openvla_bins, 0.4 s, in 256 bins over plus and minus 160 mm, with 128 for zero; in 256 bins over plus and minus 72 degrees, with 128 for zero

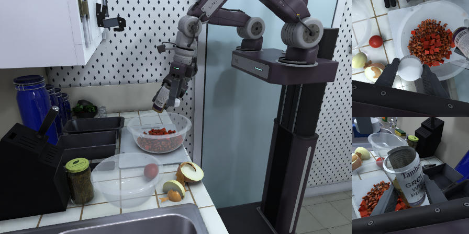R -64 -62 1056, -50 66 -56, -83 -54 10, 50. L -9 -61 901, -21 90 39, 26 -34 91, 47. Camera 528, 0 -92 -38

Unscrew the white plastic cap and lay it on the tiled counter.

106 134 116 134 114 142 92 121 198 107 129 120 116 87
